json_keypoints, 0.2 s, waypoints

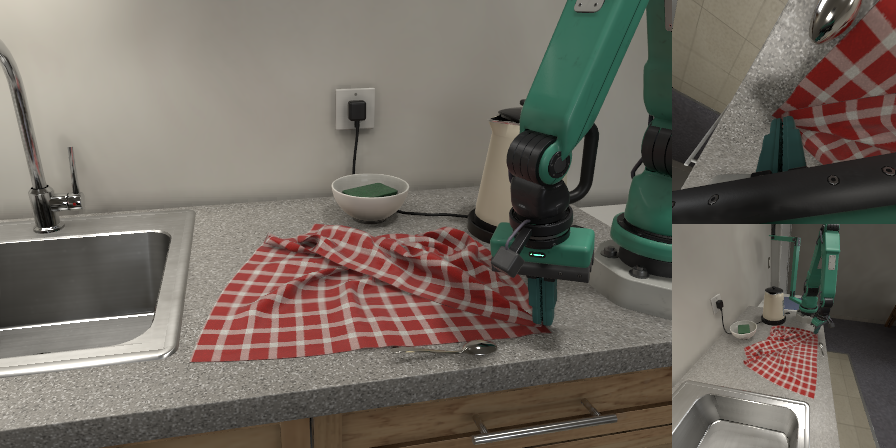R 109 197 23, -11 -19 -98, 99 6 -12, 2. Camera -6 842 400, 52 -76 -38, -83 -56 -1
{"arm": {"points": [121.4, 219.9, 140.3, 97.9, 195.9, 24.6, 119.2, 197.2, 22.0]}}

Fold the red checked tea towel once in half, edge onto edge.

{"arm": {"points": [122.3, 220.0, 143.3, 84.5, 195.2, 29.3, 134.5, 198.3, 23.3]}}
